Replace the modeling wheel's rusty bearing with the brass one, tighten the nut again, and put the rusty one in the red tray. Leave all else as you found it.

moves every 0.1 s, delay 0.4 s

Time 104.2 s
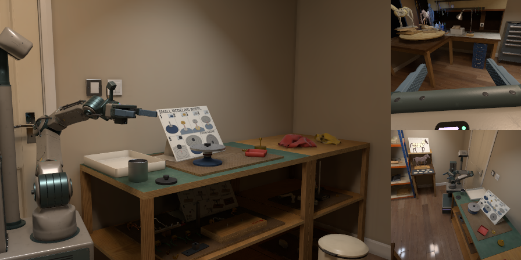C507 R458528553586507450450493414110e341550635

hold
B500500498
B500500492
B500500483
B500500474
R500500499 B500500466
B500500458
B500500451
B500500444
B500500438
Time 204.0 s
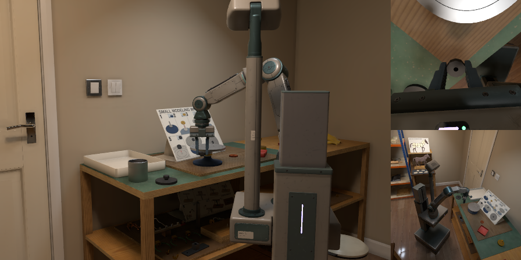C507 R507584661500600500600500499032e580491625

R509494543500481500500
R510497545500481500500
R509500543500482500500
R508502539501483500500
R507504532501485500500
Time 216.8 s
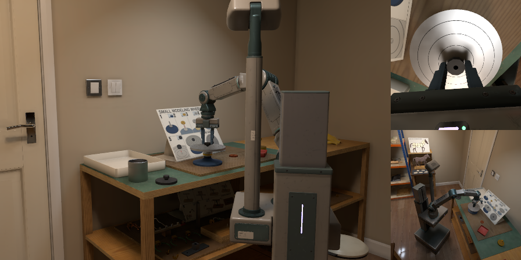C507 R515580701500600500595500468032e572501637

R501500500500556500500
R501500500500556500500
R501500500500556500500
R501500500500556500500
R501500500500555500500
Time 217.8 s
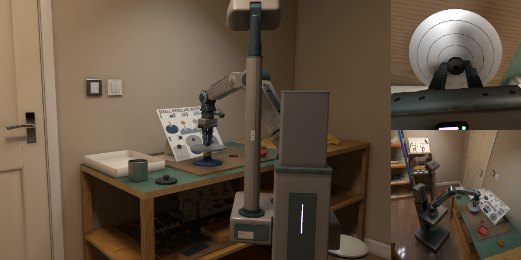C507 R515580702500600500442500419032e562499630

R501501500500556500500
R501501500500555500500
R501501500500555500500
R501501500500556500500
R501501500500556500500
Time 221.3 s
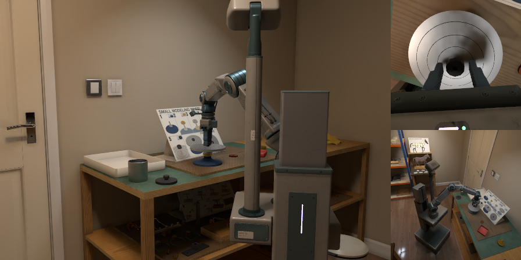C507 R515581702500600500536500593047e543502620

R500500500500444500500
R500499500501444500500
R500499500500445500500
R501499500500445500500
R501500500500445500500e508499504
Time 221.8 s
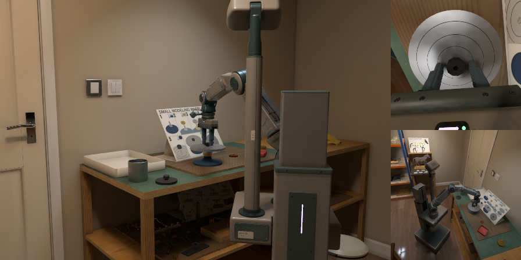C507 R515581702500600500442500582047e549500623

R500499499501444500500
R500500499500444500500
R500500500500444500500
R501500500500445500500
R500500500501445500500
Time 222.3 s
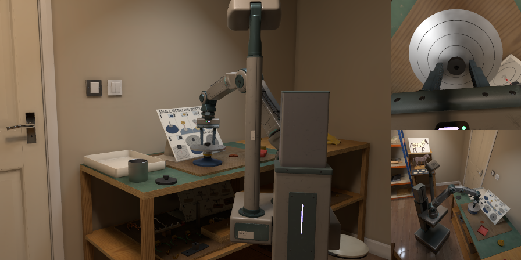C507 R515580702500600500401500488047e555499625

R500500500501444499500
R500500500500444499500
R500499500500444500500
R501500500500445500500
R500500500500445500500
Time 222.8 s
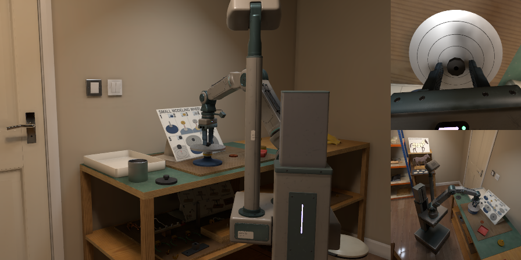C507 R515580702500600500455500411047e560499628

R500500499500444500500
R500499500500444500500
R500499500500444500500
R500500500500445500500
R501500500500445500500
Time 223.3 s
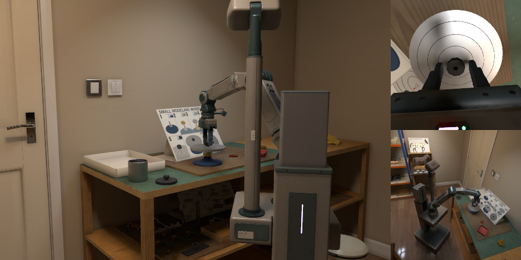C507 R515580702500600500541500409047e565499632

R501500500500445500500
R500500500500446500500e507503505
R499500500500456500500
R500499499500467500500
R500500500500473500500
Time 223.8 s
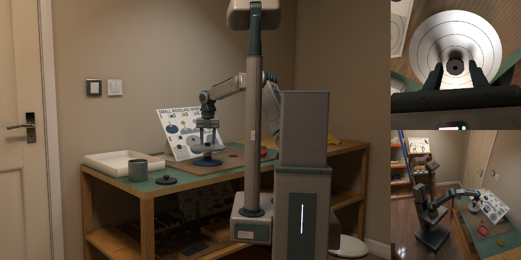C507 R515580702500600500600500493047e570501636

R500501500500474500500e511506510
R500501500500482500500e514508512
R501500500500492500500
hold
hold
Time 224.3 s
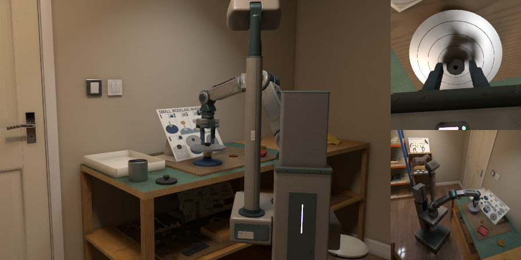C507 R515580702500600500585500553047e573502638

hold
hold
R500500500500500500460
R500500500500500500460
R500500500500500500461
hold
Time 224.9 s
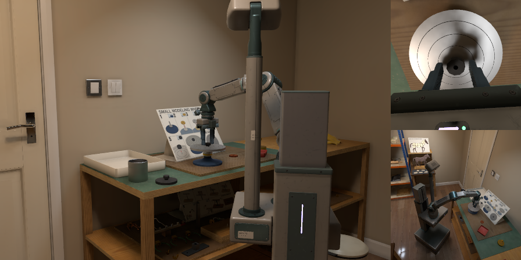C507 R515580702500600500575500566047e577504641

R500500500500506500500
R500500500500526500500
R500500500500545500500
R501500500500554500500
R501500500500556500500
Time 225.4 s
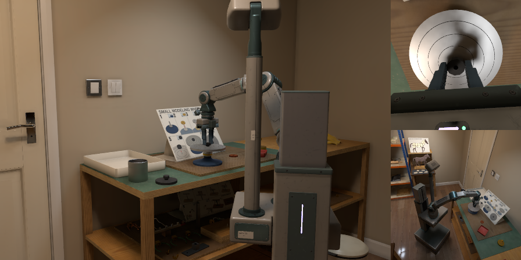C507 R515580702500600500575500566032e577504641

R501500500501556500500
R501500500501556500500
R501500500500556500500
R501500500500556501500
R501500500500556500500
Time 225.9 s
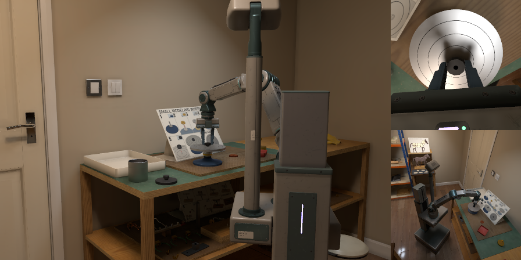C507 R515580701500600500600500501032e573502638

R501500500500555500500
R501500500501555500500
R501500500500556500500
R502500500500556500500
R502500500500556500500
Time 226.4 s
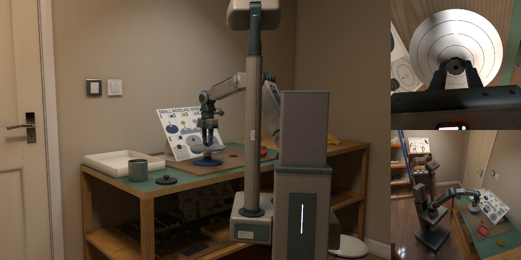C507 R515580702500600499556499417032e568500634

R502500499500556500500
R502500499500556500500
R502500499500555500500
R502500499500555500500
R502500499499556500500
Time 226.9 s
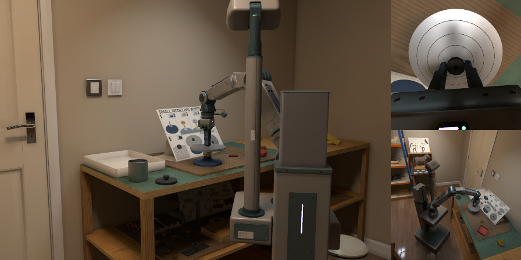C507 R515580702500600500472500404032e563499631

R501500499499556500500
R501500499499556500500
R501500499499556500500
R501500499499556500500
R501500499499555500500
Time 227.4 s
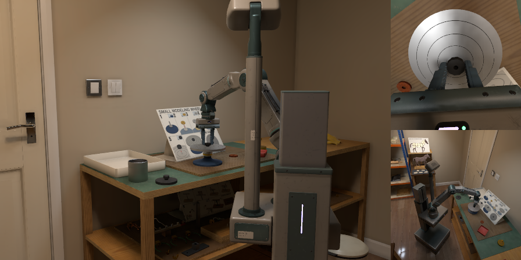C507 R515580702500600500402500480032e559499627

R501500499500555500500e487502492
R501500499500556500500
R501500499499556500500
R501500499499556501500
R501500499499556500500
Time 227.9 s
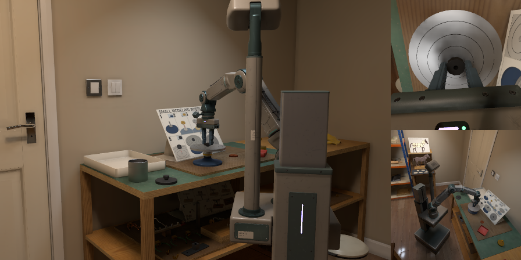C507 R515580702500600500429500571032e553499625

R501501499499556500500
R501501499499555500500
R501501499499552500500
R501501499499542500500
R501501499499532500500
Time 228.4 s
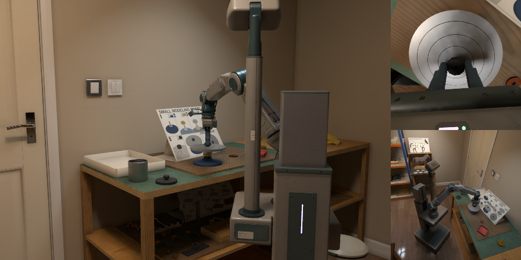C507 R515580702500600500520500598032e547500621

R501501499499526501500
R501501499499524501500e483508495
R501501500499516501500e481510494
R501501500499507500500
hold
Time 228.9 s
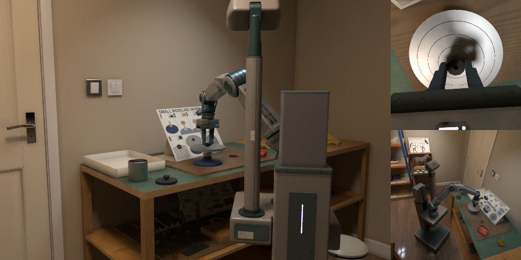C507 R515580702501600501582499557032e542502619

hold
R501501500499500500514
hold
hold
hold
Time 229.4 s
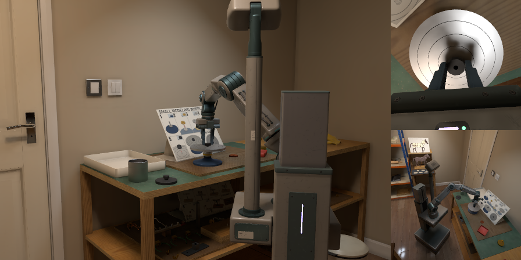C507 R515580702500600500595499532032e537505617

hold
hold
R500500499500497501500
R500499499501480501500
R500499500501460500500
R500499500500447500500
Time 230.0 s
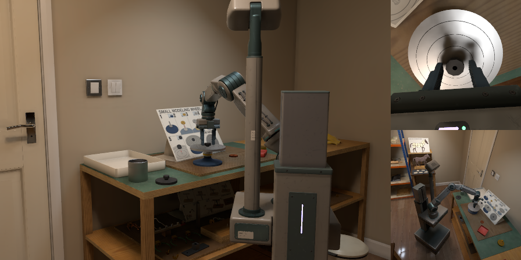C507 R516581702501600500595500531046e537505617

R500500500500444500500
R500500500501444500500
R500499500501445500500
R500500500500445500500
R500499500500444500500
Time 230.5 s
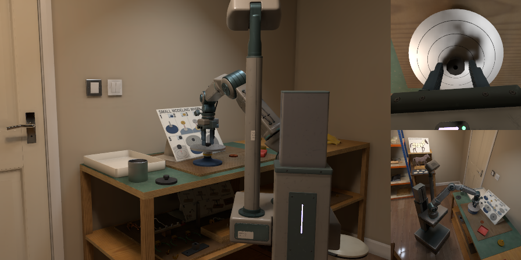C507 R515581701500600500570500571046e540503618

R500499500501444500500
R500500500501444500500
R501500500500445500500
R501500500500445500500
R500499500500444500500
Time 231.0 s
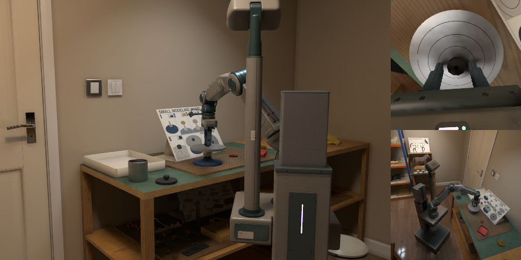C507 R515581701500600500480500598046e547501621

R500500500500444500500
R500500500500445500500
R500500500501445500500e507499504
R500500500501444500500
R500500500500444500500
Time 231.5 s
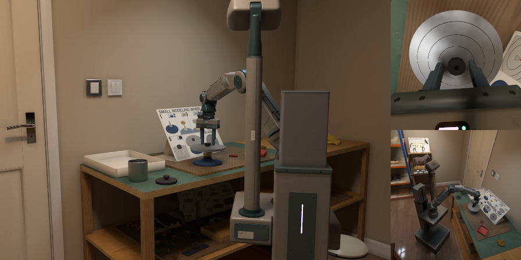C507 R515580701500600500407500537046e553499624

R501500500500445500500
R500500500500445500500
R500499499501444499500
R500500500501444499500
R500500500500444500500
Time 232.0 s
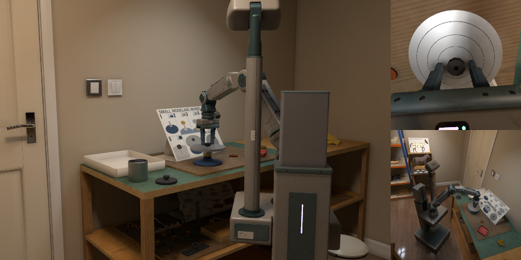C507 R515580702500600500423500436046e558499627

R500500500500445500500
R500500500500445500500
R500500500500444500500
R500500500500444500500
R500500500500444500500
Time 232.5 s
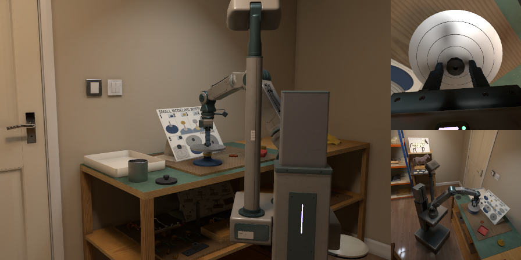C507 R515580702500600500511500401046e563499630

R500499500500445500500
R501500501500445500500
R501500501500444500500
R500500500500445500500e507502505
R499500500500455500500
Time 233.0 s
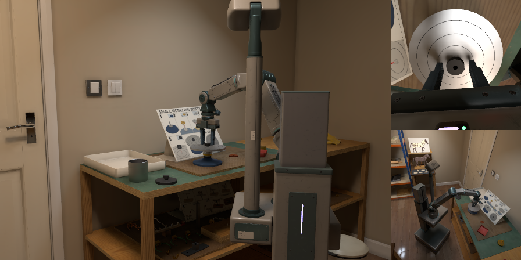C507 R515580701500600500584500446046e568500634

R499500499500466500500
R501500500500472500500
R501500500500474500500e512507509
R500500500500481500500e514508511
hold
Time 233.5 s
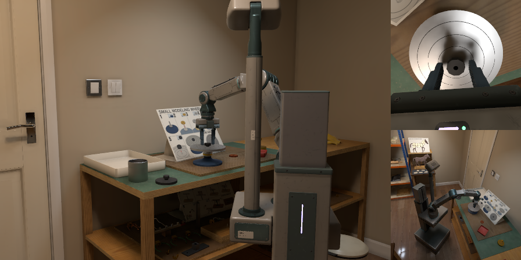C507 R515580702500600500592500540046e572502637

hold
hold
hold
hold
hold
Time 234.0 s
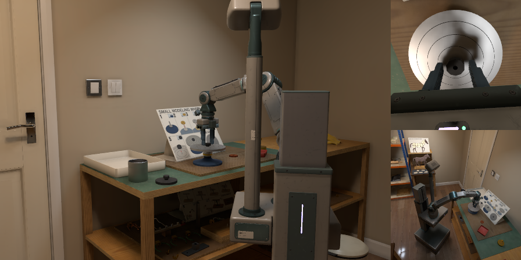C507 R515580702500600500575500567046e577504641

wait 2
R500500500500500500460
R500500500500500500460
R500500500500500500460
R500500500500500500490
R500500500500506500490
R500500500500526500490
R500500500500545500500
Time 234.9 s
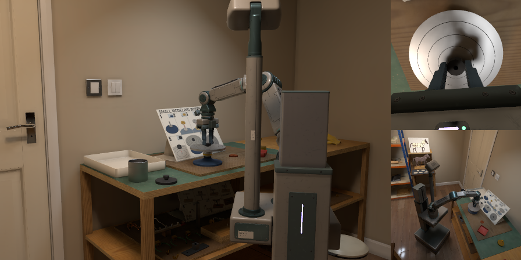C507 R515580702500600500575500566032e577504641

R500500500500554500500
R500500500500556500500
R500500500501556500500
R500500500500556500500
R500500500500555500500
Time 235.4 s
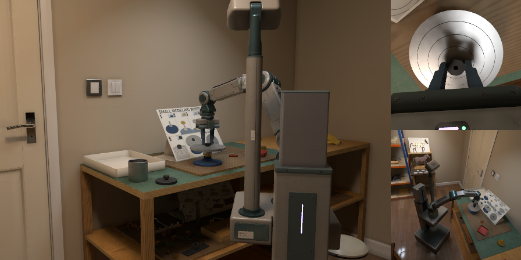C507 R515580702500600500592500539032e575503640

R500500500500555500500
R500500499500556500500
R500500499500556500500
R500500499500556500500
R500500499500556500500
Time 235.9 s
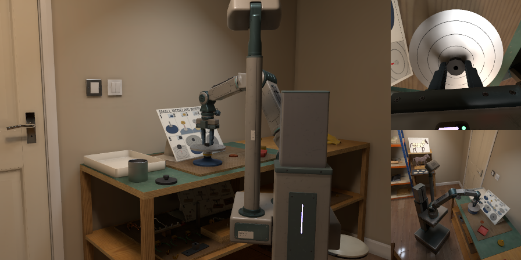C507 R515580702500600500578500437032e570501636

R500500499500556500500
R501500499500555500500
R501500499500555500500
R501500499500556500500
R501500499500556500500
